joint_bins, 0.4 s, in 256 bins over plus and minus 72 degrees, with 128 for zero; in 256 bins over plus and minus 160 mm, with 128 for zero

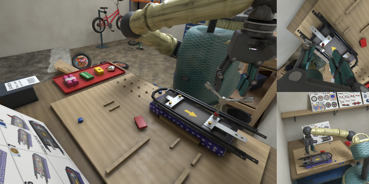R joints 112 -6 107 83 -68 -106 -116, 528 328 205, -1 -1 -100, 53 -85 0, 54. Torso joints 404. Camera 978 428 415, -55 -62 -56, -77 64 5

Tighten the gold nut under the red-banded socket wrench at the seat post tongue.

134 130 119 129 134 136 63 122 128
